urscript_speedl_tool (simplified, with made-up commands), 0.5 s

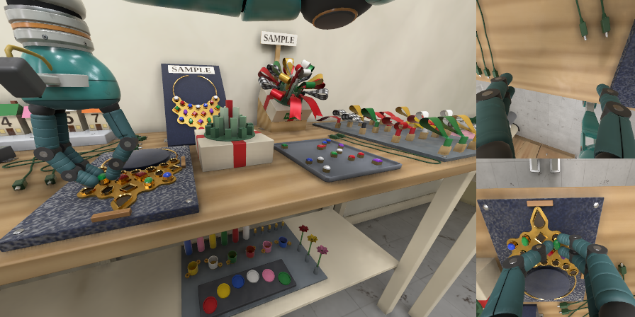R -193 109 214, 0 100 -1, -94 0 -34, 5, tips 0 -12 146, 12 11 147, -12 11 147. L -375 59 155, -25 97 -7, 92 26 29, 126, tips 0 75 145, 12 -74 147, -12 -74 147. Base. Head -16 23. Camera 1009, 0 38 92, 100 0 0

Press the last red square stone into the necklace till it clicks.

right: speedl(in_tool([-0.001, 0.000, 0.013, 0.00, 0.00, 0.00]), a=5)
right: rq_move(255)
right: set_thumb([0.000, 0.000, 0.000])
right: set_index([0.000, 0.000, 0.000])
right: set_middle([0.000, 0.000, 0.000])
left: speedl(in_tool([0.000, 0.000, 0.000, 0.00, 0.00, 0.00]), a=5)
left: rq_move(0)
left: set_thumb([0.000, 0.000, 0.000])
left: set_index([0.000, 0.000, 0.000])
left: set_middle([0.000, 0.000, 0.000])
set_base([0.000, 0.000, 0.000])
set_head([0.00, 0.00])
